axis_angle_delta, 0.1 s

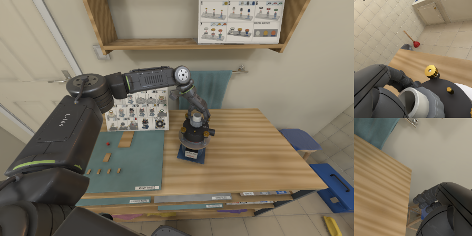R 419 -385 383, 0 0 -100, 100 0 0, 81, tips 13 -10 103, 18 89 104, 3 90 105, -11 90 102, -24 88 86. L 539 61 252, 0 2 -100, 9 100 2, 51, tips 14 -8 105, 20 -72 105, 5 -72 105, -8 -35 48, -18 -35 43. Base. Head 18 42. Camera 133 24 615, 71 23 -67, 31 -95 0

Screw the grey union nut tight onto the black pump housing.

right position: 0.0 0.0 0.0
left position: -0.1 -0.1 0.0; rotation: -0.09 0.03 -1.00 16.6; gripper: 3.7; thumb: -0.1 -2.1 -0.3; index: -0.1 1.2 -0.1; middle: 0.0 1.2 -0.2; ring: -0.1 -0.1 -0.1; little: 0.0 0.0 0.0
base: 0.0 0.0 0.0
